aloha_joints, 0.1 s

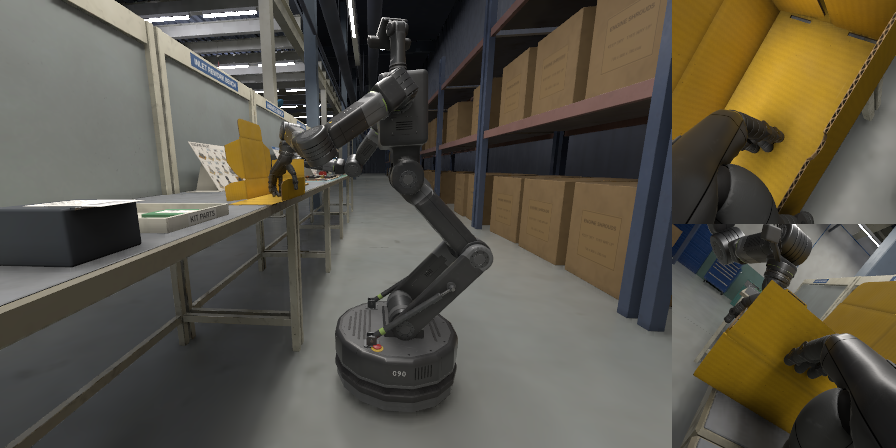R joints 35 28 -10 69 104 -92 -81, 488 -190 889, 2 61 -79, 2 79 61, 96, tips 15 -12 123, 21 105 124, 4 105 126, -12 106 122, -28 104 102. L joints 54 26 -60 103 48 -92 35, 431 68 854, -30 16 -94, -84 42 34, 75, tips 17 -12 124, 21 -104 125, 4 -100 124, -13 -108 121, -28 -105 101. Torso joints 299. Base. Camera 102 1261 938, 12 -98 -18, -99 -11 -2
[0.940, 0.454, -1.055, 1.800, 0.839, -1.607, 0.613, 0.78, 0.017, -0.012, 0.124, 0.021, -0.104, 0.125, 0.004, -0.100, 0.124, -0.013, -0.108, 0.121, -0.028, -0.105, 0.101, 0.614, 0.487, -0.176, 1.198, 1.815, -1.611, -1.408, 1.00, 0.015, -0.012, 0.123, 0.021, 0.105, 0.124, 0.004, 0.105, 0.126, -0.012, 0.106, 0.122, -0.028, 0.104, 0.102, 0.299, 0.000, 0.000, 0.000]

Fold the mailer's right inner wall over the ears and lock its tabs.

[0.941, 0.445, -1.065, 1.772, 0.851, -1.623, 0.606, 0.79, 0.017, -0.013, 0.124, 0.021, -0.105, 0.125, 0.004, -0.101, 0.124, -0.013, -0.108, 0.121, -0.028, -0.105, 0.101, 0.608, 0.488, -0.168, 1.242, 1.823, -1.604, -1.366, 0.83, 0.015, -0.001, 0.125, 0.021, 0.091, 0.126, 0.004, 0.094, 0.126, -0.012, 0.095, 0.122, -0.028, 0.096, 0.106, 0.299, 0.000, 0.000, 0.000]
